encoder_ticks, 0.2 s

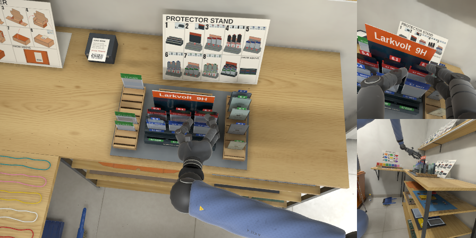R joints 130 23 -124 113 -66 -38 -102, 928 -114 1099, 90 -14 -42, -2 -96 27, 44, tips 0 -34 177, 15 32 178, -15 33 179. Torso joints 535. Base. Camera 518 -47 2200, 36 0 -93, 1 -100 0
3526,2309,636,3333,1296,1612,889,44,0,-34,177,15,32,178,-15,33,179,535,0,0,2048

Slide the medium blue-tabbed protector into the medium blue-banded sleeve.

3532,2375,616,3355,1338,1594,828,43,0,-34,177,15,33,178,-15,33,178,534,0,0,2048
